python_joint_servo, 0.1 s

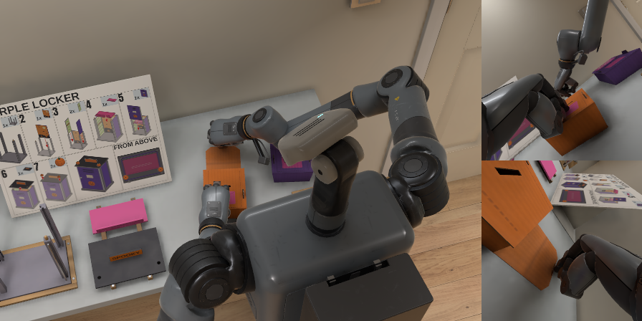R joints 71 41 -108 88 -2 -18 62, 602 7 18, 44 -8 -89, 33 94 8, 0, tips 23 44 81, 23 47 124, 6 44 75, -13 40 67. L joints -24 35 -38 116 -80 -18 96, 415 71 56, 59 -23 -77, -72 27 -64, 0, tips 23 -44 81, 23 -47 124, 6 -44 75, -13 -41 67. Torso joints 682. Camera -444 333 1526, 53 -19 -83, -35 -94 0
right.servo_j([1.247, 0.720, -1.890, 1.541, -0.035, -0.322, 1.081])
right.gripper.move(0.000)
right.move_thumb(0.023, 0.044, 0.081)
right.move_index(0.023, 0.047, 0.124)
right.move_middle(0.006, 0.044, 0.075)
right.move_ring(-0.013, 0.040, 0.067)
left.servo_j([-0.423, 0.610, -0.660, 2.028, -1.389, -0.315, 1.674])
left.gripper.move(0.000)
left.move_thumb(0.023, -0.044, 0.081)
left.move_index(0.023, -0.047, 0.124)
left.move_middle(0.006, -0.044, 0.075)
left.move_ring(-0.013, -0.041, 0.067)
torso.move(0.682)

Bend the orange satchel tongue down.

right.servo_j([1.312, 0.709, -1.952, 1.499, 0.108, -0.182, 1.096])
right.move_thumb(0.023, 0.045, 0.081)
right.move_index(0.023, 0.045, 0.123)
right.move_ring(-0.013, 0.040, 0.066)
left.servo_j([-0.411, 0.601, -0.663, 2.006, -1.387, -0.315, 1.671])
left.move_thumb(0.023, -0.045, 0.081)
left.move_index(0.023, -0.049, 0.125)
